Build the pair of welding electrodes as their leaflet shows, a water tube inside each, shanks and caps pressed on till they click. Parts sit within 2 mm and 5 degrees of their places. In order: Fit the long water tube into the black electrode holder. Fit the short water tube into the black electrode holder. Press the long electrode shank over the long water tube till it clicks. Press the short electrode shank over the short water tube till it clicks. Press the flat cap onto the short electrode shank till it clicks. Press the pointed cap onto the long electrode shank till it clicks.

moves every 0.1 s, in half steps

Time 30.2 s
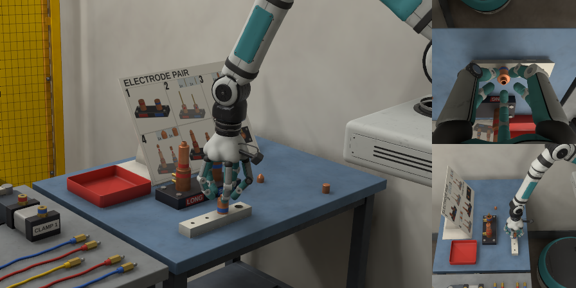C519 R505666644498600501402498518039t500473646i526491646m516522646r484522647l474491646e551515619

R504528501
R504514501
R502504499
hold
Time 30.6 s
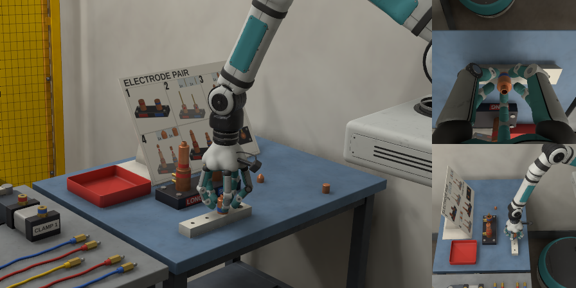C519 R505670644500600500402500518039t500473646i526491646m516522646r484522647l474491646e548518620

hold
R503498501
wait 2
Rr501499500
Rt500503500i496502500m498497500r503496500l504502500
Rt500504500
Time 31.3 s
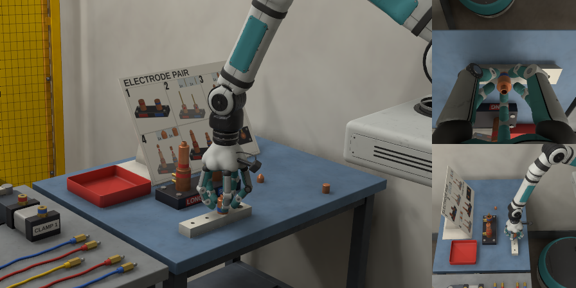C519 R505670644500600500402500518035t500474646i524492646m516521646r485520647l475492647e548518620

Ri496502500m498497500r503496500l505502500
Rt500504501i496501500m497497500r503496500l505501500
Rt500504500i496501500m498497500r503496500l505501500
Rt500504500i495501500m497496500r503495500l505501500
